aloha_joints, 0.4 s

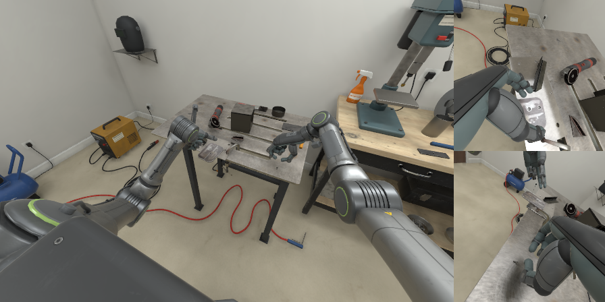R joints 67 -3 34 48 -89 -68, 741 76 940, -11 4 -99, -4 100 5, 6, tips 21 38 128, 21 74 129, 7 52 89, -12 48 79, -25 47 71. L joints 21 31 118 12 -103 121, 672 416 994, 68 -34 -64, -7 -91 41, 75, tips 18 -8 148, 28 -101 149, 7 -101 149, -12 -48 79, -25 -47 71. Torso joints 776. Head 26 42. Camera 132 40 1511, 66 33 -67, 44 -90 0
[0.371, 0.544, 2.061, 0.201, -1.790, 2.110, 0.65, 0.018, -0.008, 0.148, 0.028, -0.101, 0.149, 0.007, -0.101, 0.149, -0.012, -0.048, 0.079, -0.025, -0.047, 0.071, 1.175, -0.059, 0.597, 0.834, -1.545, -1.188, 0.06, 0.021, 0.038, 0.128, 0.021, 0.074, 0.129, 0.007, 0.052, 0.089, -0.012, 0.048, 0.079, -0.025, 0.047, 0.071, 0.776, 0.459, 0.734]

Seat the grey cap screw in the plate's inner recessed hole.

[0.095, 0.850, 2.154, 0.674, -1.314, 2.666, 0.53, 0.018, -0.021, 0.148, 0.028, -0.095, 0.149, 0.007, -0.094, 0.148, -0.012, -0.049, 0.076, -0.025, -0.047, 0.069, 1.176, -0.058, 0.594, 0.835, -1.544, -1.190, 0.05, 0.021, 0.038, 0.128, 0.021, 0.074, 0.129, 0.007, 0.052, 0.089, -0.012, 0.048, 0.079, -0.025, 0.046, 0.071, 0.776, 0.459, 0.734]
